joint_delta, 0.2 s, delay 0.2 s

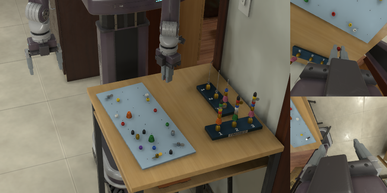R joints 45 25 32 100 0 23 -45, 315 -441 1025, 0 0 -100, 0 -100 0, 94. L joints -29 44 35 91 2 10 -43, 371 17 911, 0 0 -100, -94 -35 1, 13. Torso joints 860. Camera 1735 -584 1937, -75 28 -60, 34 94 1

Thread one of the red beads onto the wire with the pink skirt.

L641483465483477570368496
